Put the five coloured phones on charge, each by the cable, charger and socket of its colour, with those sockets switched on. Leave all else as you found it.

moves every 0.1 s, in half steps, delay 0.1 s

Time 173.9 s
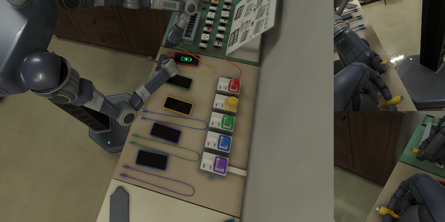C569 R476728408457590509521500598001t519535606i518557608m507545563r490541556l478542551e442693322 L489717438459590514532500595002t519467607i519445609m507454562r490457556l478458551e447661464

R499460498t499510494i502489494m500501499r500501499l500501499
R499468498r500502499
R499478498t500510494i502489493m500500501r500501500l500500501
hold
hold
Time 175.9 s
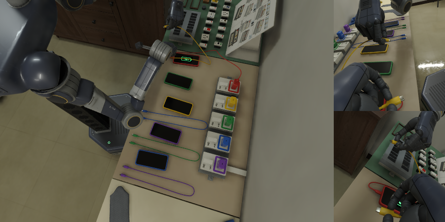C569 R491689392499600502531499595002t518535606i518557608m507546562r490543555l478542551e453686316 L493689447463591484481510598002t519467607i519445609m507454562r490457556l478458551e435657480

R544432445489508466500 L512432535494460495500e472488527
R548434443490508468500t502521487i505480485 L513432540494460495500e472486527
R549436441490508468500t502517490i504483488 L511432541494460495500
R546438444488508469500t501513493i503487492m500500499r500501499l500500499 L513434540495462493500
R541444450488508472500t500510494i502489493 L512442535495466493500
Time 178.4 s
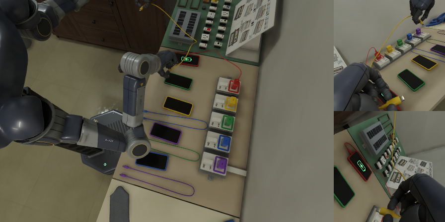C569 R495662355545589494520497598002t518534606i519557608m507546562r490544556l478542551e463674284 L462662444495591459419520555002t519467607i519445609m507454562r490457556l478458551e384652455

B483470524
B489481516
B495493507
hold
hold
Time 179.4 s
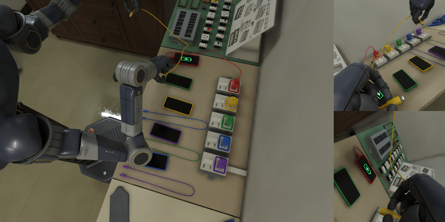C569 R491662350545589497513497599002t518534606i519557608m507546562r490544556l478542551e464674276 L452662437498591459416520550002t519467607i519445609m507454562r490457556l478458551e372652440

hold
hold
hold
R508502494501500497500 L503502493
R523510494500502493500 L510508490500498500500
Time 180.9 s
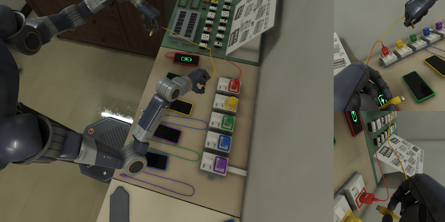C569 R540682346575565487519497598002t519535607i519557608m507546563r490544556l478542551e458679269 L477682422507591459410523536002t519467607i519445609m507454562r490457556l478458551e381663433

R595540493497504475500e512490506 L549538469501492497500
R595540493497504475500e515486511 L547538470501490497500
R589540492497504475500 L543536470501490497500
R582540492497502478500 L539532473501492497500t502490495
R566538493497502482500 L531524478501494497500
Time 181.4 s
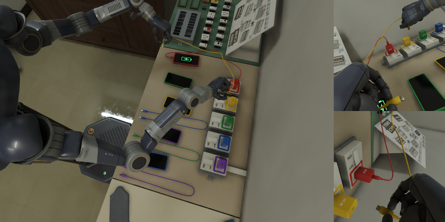C569 R566693343586547482522497597002t519535607i519557608m507546563r490544556l478542551e462676273 L491693414512591460408525529003t519467607i519445609m507454562r490457556l478458551e387667427

R548534496499502488500 L520514486501494497500t501490495
R528528498500500493500 L507506493
R515522497
R508514497502500499500t503522486i505480485 L498498497
R503506498t502518489i504483488m500500499r499500499l500501499
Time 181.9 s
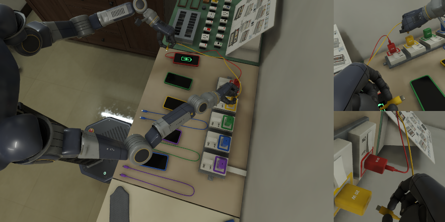C569 R575701343589542481523496597002t519535607i519557608m507546563r490544556l478542551e463674278 L494695413514591460407526527003t520467608i519445608m507454562r490457556l478458551e389668426

R499502498t502513492i503487491m500500498
Rt501511494i502490493m500500499
R497498499l501500500
Rm500500501
hold
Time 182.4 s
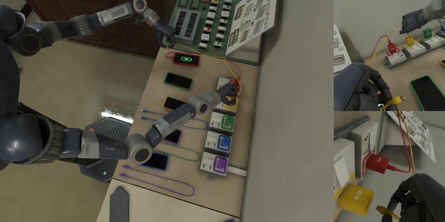C569 R575701343589542481523496597002t520534607i518557607m507546561r489544555l478542550e463674278 L494695412514591460407526527003t520468608i519446608m507454562r490457556l478458551e389668426

hold
hold
hold
hold
R497496499
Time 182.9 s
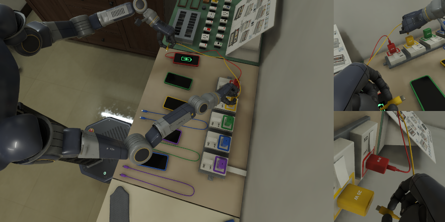C569 R575701343589542481523496597002t520534607i518557607m507546562r489544555l478542550e463674279 L494695413514591460407526527003t520468608i519446608m507454562r490457556l478458551e389668426

hold
L497496499
hold
hold
R497500499497502499500
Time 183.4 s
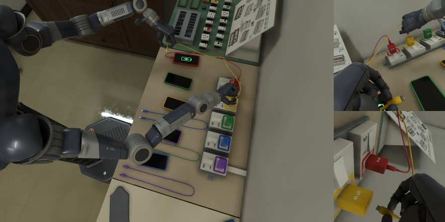C569 R575701343589542481523496597002t520534607i519557607m507546562r489544555l478542550e463674279 L494695413514591460407526527003t520468608i519446608m507454562r490457556l478458551e389668426

R497504499493502500500 L499500498
R497508502488504504500
R497508502483506504500
R495506503487506502500
R496504501491504501500
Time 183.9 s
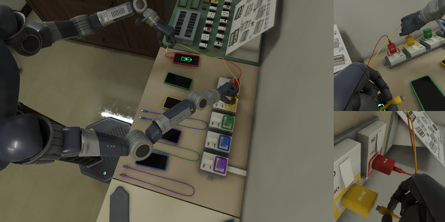C569 R575703343587541474526506596002t520534607i519557607m507546562r489544555l478542550e464673282 L494695413514591460407526527003t520468608i519446608m507454562r490457556l478458551e389668426

R496500501496502501500
hold
hold
R499498498
hold
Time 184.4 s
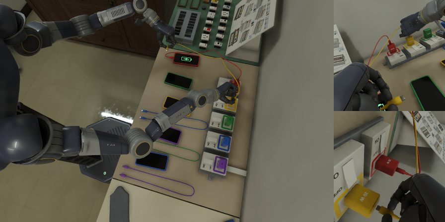C569 R574704343587541471528509596002t520534607i519557607m507546562r489544555l478542550e464673284 L494695413514591460407526527003t520468608i519446608m507454562r490457556l478458551e389668426

hold
hold
R499500498500498500500
hold
R498500497
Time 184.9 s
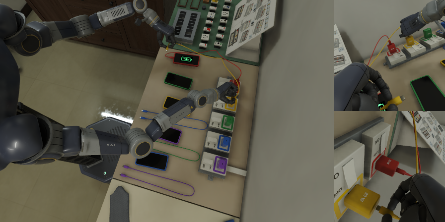C569 R575704343587541472527509596002t520534607i519557607m507546562r489544555l478542550e464673284 L494695413514591460407526527003t520468608i519446608m507454562r490457556l478458551e389668426

R496502498
R498504497502500499500
R498506497504500499500
R498508494506500498500
R498510494506500498500t500513492i503487492r500500501l500499501 L499498498
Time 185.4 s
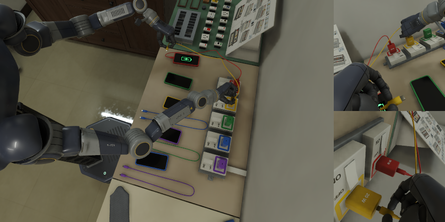C569 R574705343587541473526506596002t519534606i519557607m507546562r489544555l478542550e463674283 L494695413514591460407526527003t520468608i519446608m507454562r490457556l478458551e389668426

R498510494504500499500t500516491i503485491
Rt501518489i504483489
Rt502520488i504481487
Rt504522486i505479484
Rt504523485i505478483
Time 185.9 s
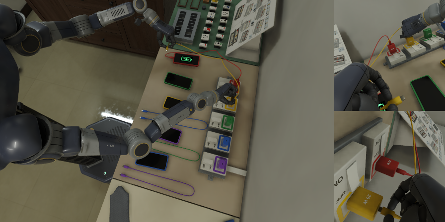C569 R574705343588541475526504596002t517535606i519558608m507546562r490543556l477541551e463674283 L494695413514591460407526527003t520468608i519446608m507454562r490457556l478458551e389668426

hold
hold
R500508493507498503500
R499510491513498505500
R499512488518498505500
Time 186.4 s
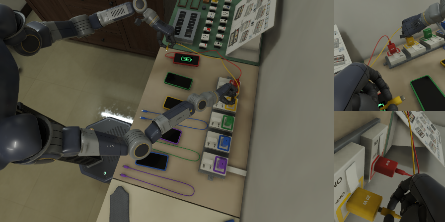C569 R575705343587543478525499597001t517535606i519558608m507546562r490543556l477541551e463674282 L494695413514591460407526527003t520468608i519446608m507454562r490457556l478458551e389668426

R499514488521500502500
R498514490516506499500
R495512493509512492500
R495516493504512492500
R494516492
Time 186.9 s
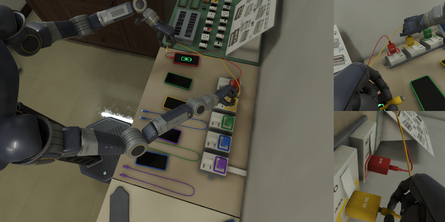C569 R575705343588542479529485594001t516535606i519558608m507546562r490543556l477541551e457680288 L494695413514591460407526527003t520468608i519446608m507454562r490457556l478458551e389668426

R496514491498500501500
R500514490498498504500 Lt500489494i502512492
R500512490496496505500
R499512491496498505500
hold
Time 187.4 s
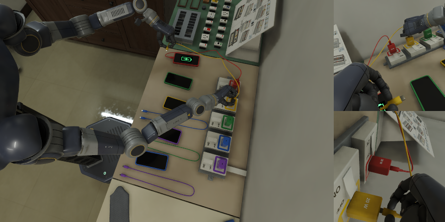C569 R574706343588543481527486595001t516536606i519558608m507546562r490543556l477541551e458679285 L494695413514591460407526527003t520468608i519445608m507454562r490457556l478458551e389668426

R499512491
hold
hold
Rt507522486
hold
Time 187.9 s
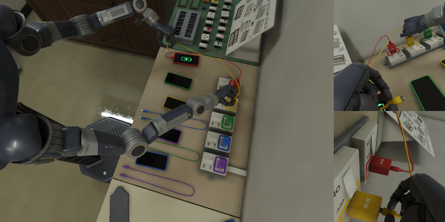C569 R574706343588543481528487595001t516536606i519558608m507546562r490543556l477541551e459678284 L494695413514591460407526527003t520468608i519445608m507454562r490457556l478458551e389668426

R500510493499498503500
R498512494497496507500
R498514494
R498516494500502500500
R498516494502506496500
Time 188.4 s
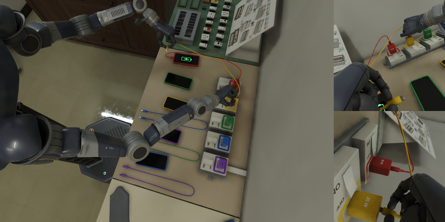C569 R575706343588545482526487596001t516535606i519558608m507546562r490543556l477541551e461676281 L494695413514591460407526527003t520468608i519445608m507454562r490457556l478458551e389668426

R495514493504508495500
R494514495501506497500
R497512495497500502500e507494495
R495514493497496507500
R497516492
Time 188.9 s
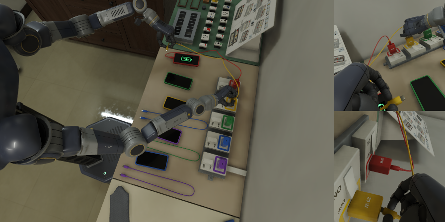C569 R574706342588543480528486595001t518535606i519557608m507546562r490543556l477541551e458679286 L493695413514591460407526527003t520468608i519445608m507454562r490457556l478458551e389668426

hold
hold
R497516495497502502500
hold
R495514496491502504500
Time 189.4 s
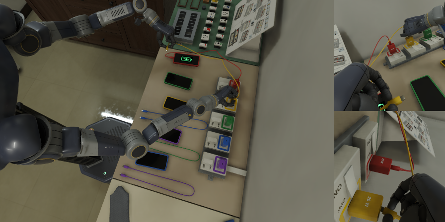C569 R575706342588543481528486595001t519535606i519557608m507546562r490543556l477541551e460678283 L493695413514591460407526527003t520468608i519445608m507454562r490457556l478458551e389668426

R496512498481502508500
R497512499475500510500
R496510501475500510500
R496512498492498506500
R497516495514494503500
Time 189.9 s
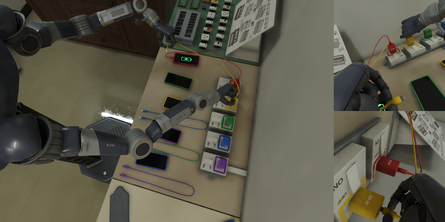C569 R575706343586545475527503596001t519535606i519557608m507546562r490543556l477541551e464672283 L494695413514591460407526527003t520468608i519445608m507454562r490457556l478458551e389668426

R497518492522498497500
R495518493520506491500
R496514498515510490500
R493516497507510493500
R493514497501504497500
